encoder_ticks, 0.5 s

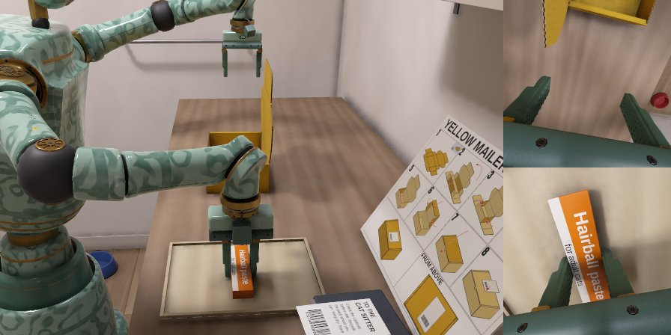R joints 86 65 -79 86 115 -103 -36, 528 -439 23, 0 -2 -100, 100 -1 0, 35. L joints 120 36 -93 75 147 -127 -8, 585 243 235, -1 1 -100, -100 6 1, 85. Torso joints 242. Base. Camera 473 -1164 542, 9 91 -40, 100 -10 1
3021,2783,1144,3026,3352,875,1640,35,3412,2456,995,2904,3721,600,1957,85,242,0,0,2048

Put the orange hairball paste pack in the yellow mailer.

3108,2782,1149,3066,3447,749,1740,31,3411,2456,995,2903,3721,600,1956,85,242,0,0,2048
